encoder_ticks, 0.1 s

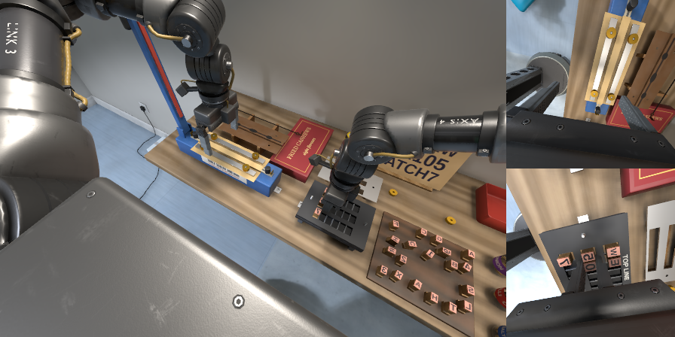R joints 101 -4 -121 95 -58 8 -81, 472 -5 73, 0 0 -100, 100 -1 0, 19. L joints 123 48 -123 126 -72 14 73, 431 331 209, 0 0 -100, 100 -2 0, 110. Torso joints 762. Base. Camera 114 38 622, 52 31 -80, 51 -86 0
3198,2004,677,3133,1388,2141,1128,19,3452,2595,653,3482,1229,2204,2874,110,762,0,0,2048

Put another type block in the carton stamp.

3191,2032,682,3153,1411,2118,1121,0,3452,2595,653,3481,1229,2204,2873,110,762,0,0,2048
